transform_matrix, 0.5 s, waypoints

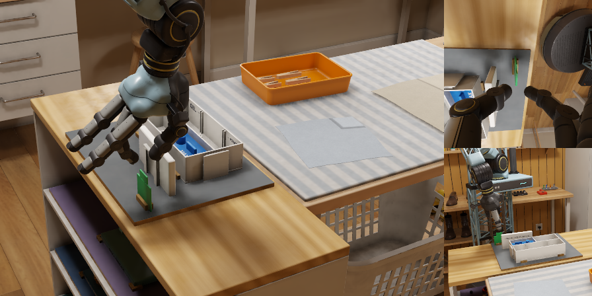R 591 -259 125, -4 23 -97, -96 27 10, 20, tips 0 -23 176, 30 122 159, 0 21 178, -30 122 159. Camera -105 -1151 755, 62 62 -48, 72 -70 2
matrix: -0.280 -0.959 -0.036 0.591 -0.937 0.265 0.226 -0.259 -0.207 0.097 -0.973 0.125; gripper: 0.020; thumb: 0.000 -0.023 0.176; index: 0.030 0.122 0.159; middle: 0.000 0.021 0.178; ring: -0.030 0.122 0.159

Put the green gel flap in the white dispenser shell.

matrix: -0.281 -0.959 -0.041 0.586 -0.937 0.265 0.229 -0.261 -0.209 0.103 -0.973 0.118; index: 0.030 0.126 0.156; ring: -0.030 0.125 0.156
